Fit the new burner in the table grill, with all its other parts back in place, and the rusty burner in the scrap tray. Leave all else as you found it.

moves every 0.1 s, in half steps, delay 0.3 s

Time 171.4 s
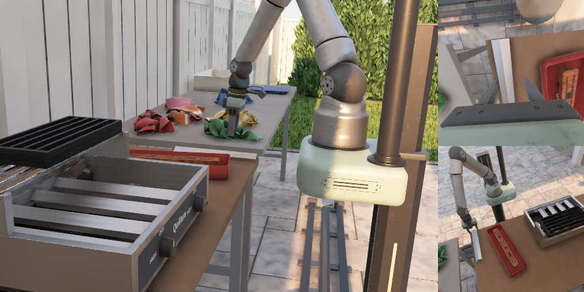C515 R517594643491600502477499403058e559462605

hold
R500500500
hold
hold
hold
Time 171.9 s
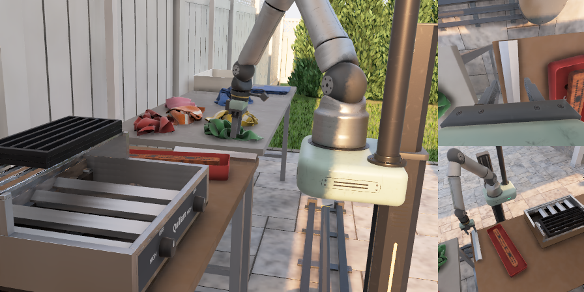C515 R518597647491600502477500403058e560464609

R488504503
R474508506
R455518509
R441530514
R439544514
R449554514
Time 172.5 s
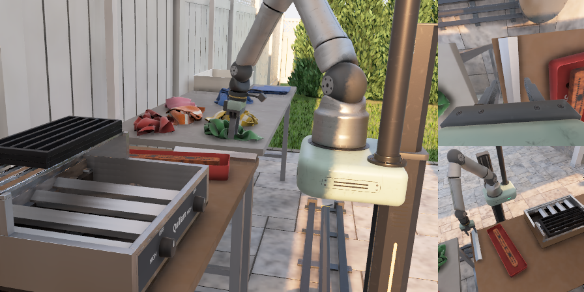C515 R515598647491600502477500403058e558465610

R471554508
R490548503
R498538500
R500532500
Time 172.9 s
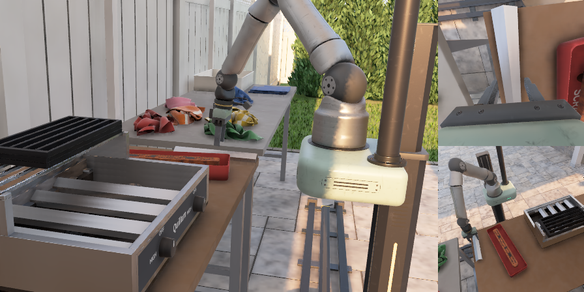C515 R503607650492600502477500403058e548475615

R500520500
R500508500
hold
hold
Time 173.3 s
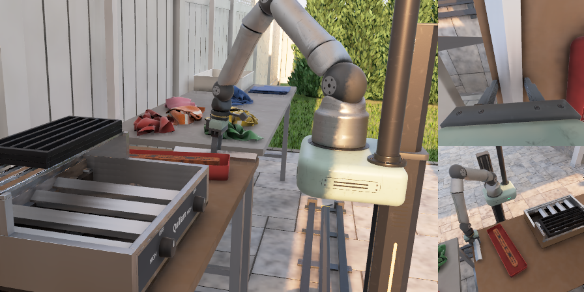C515 R502616651491600502477500403058e544481618

R500500500500500500460
R500500500500500500460
R500500500500500500460
R500500500500500500490
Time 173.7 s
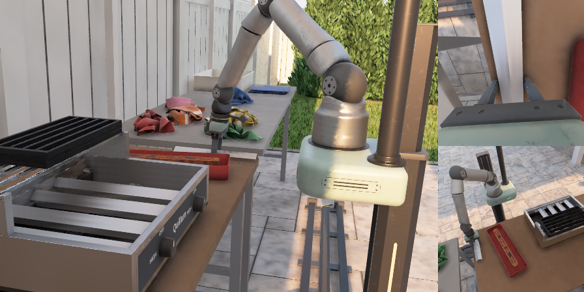C515 R502617651491600502477500403058e543482618

R500500500500500500490
R500500500500500500490
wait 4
R500492500
R500484500
R500470500
R500460500
R502464500
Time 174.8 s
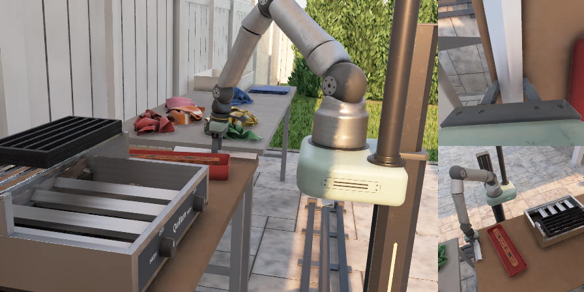C515 R502617651491600502477500403050e543482618

R500472500
R500484500
hold
hold
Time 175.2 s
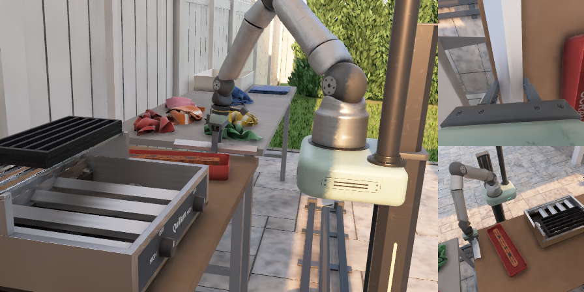C515 R502610650491600502477500403050e546477616

hold
R497492490
R498484476
R497478452
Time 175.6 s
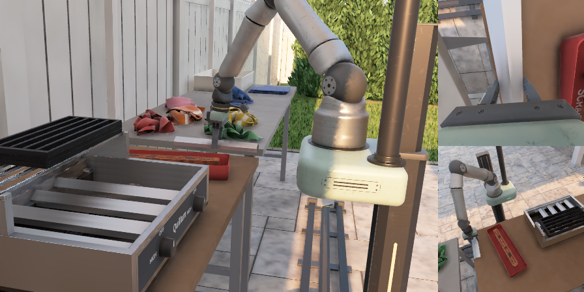C515 R502608650491600502477500403050e547476615

R495476428
R494474412
R495474404
R493476400
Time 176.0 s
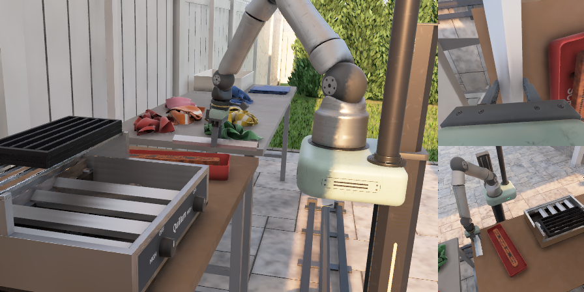C515 R501605643491600502477500403050e546472611

R493476398
R493478400
R493478400
R493478400
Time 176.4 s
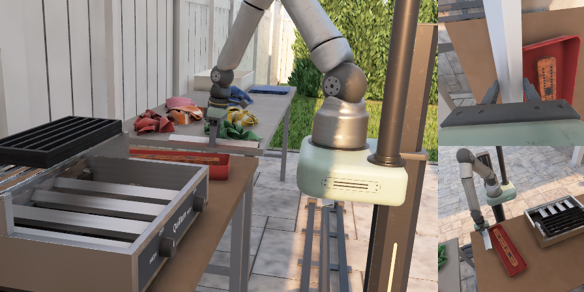C515 R500599621491600502477500403050e544464598

R495478398
R493480398
R493480400
R493480400
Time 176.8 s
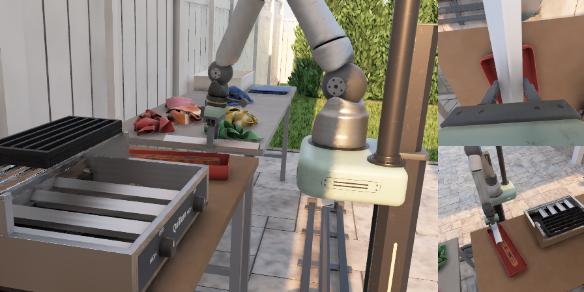C515 R498594598491600502477500403050e543457583

R493478400
R493480400
R493480400
R491482398
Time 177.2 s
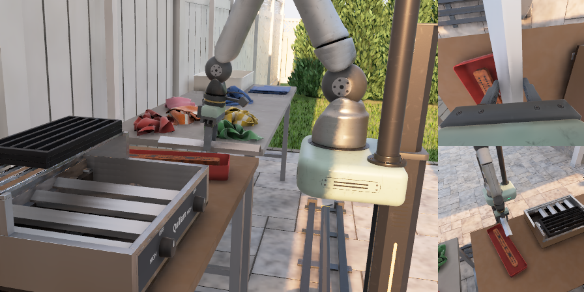C515 R497590576491600502477500403050e544452568

R491482398
R489484401
R487486399
R485490399
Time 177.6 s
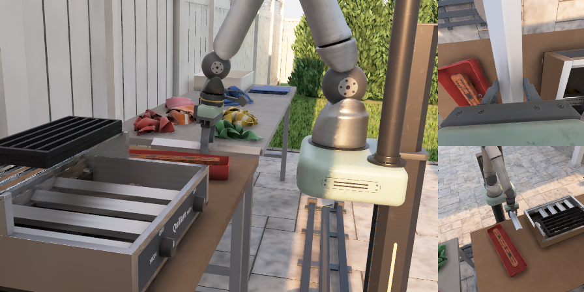C515 R495586553492600502477500403050e547450555

R481492401
R469496410
R454498423
R434500449
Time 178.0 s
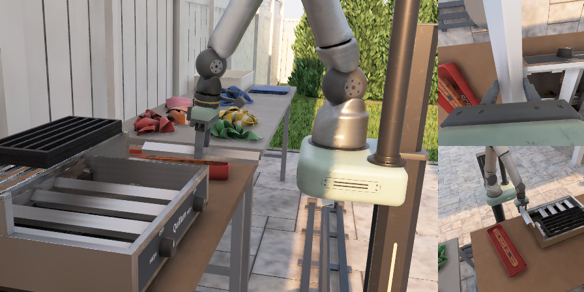C515 R492583530492600502477500403050e547450545

R416498472
R405498495
R403498511
R409498521
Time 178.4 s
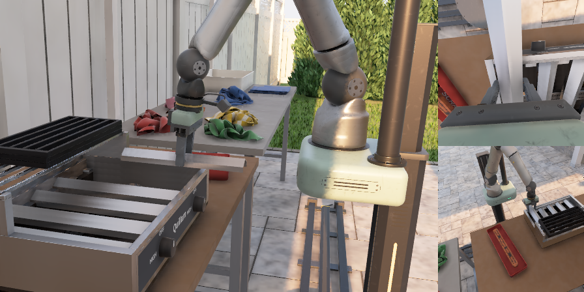C515 R480583516492600502477500403050e540455537

R421498520
R441498514e465524515
R459500509
R478500506
